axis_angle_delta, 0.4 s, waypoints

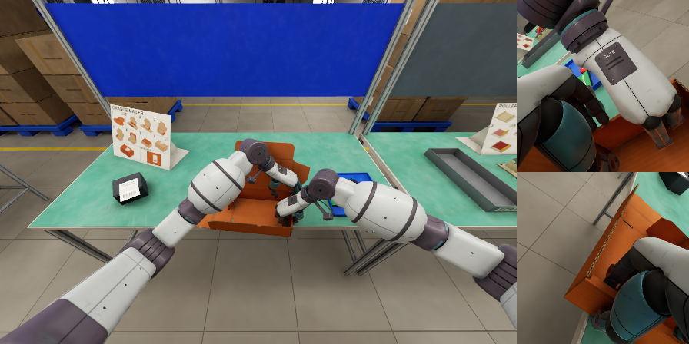R 537 -131 31, 5 -14 -99, 7 99 -14, 3, tips 22 45 152, 31 69 153, 6 68 152. L 619 -108 105, 5 -5 -100, 10 99 -5, 45, tips 21 -25 153, 30 -90 154, 6 -91 154. Base. Head 0 45. Camera 171 0 690, 71 0 -71, 0 -100 0

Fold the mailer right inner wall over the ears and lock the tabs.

right position: 0.0 0.0 -0.4; rotation: 0.60 0.80 -0.05 0.3; gripper: 0.0; thumb: 0.1 3.0 -1.3; index: -0.2 -1.7 -0.8; middle: 0.0 -0.7 -0.4
left position: 0.0 -0.2 -1.5; gripper: 4.6; thumb: 0.0 -0.1 0.0; index: 0.0 0.0 0.0; middle: 0.0 -0.1 0.0
base: 0.0 0.0 0.0
